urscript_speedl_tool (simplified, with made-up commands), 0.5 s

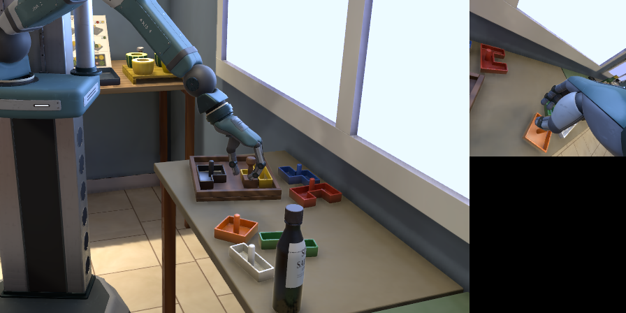R 42 513 1264, 1 100 2, 90 0 -43, 27, tips 15 26 124, 24 68 126, 6 68 125. Base. Camera 647, 1 35 94, 100 -4 0

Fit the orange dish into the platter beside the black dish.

speedl(in_tool([-0.107, 0.022, 0.088, 0.01, -0.03, 0.10]), a=5)
rq_move(184)
set_thumb([0.000, 0.000, 0.000])
set_index([0.000, 0.000, 0.000])
set_middle([0.000, 0.000, 0.000])
set_base([0.000, 0.000, 0.000])
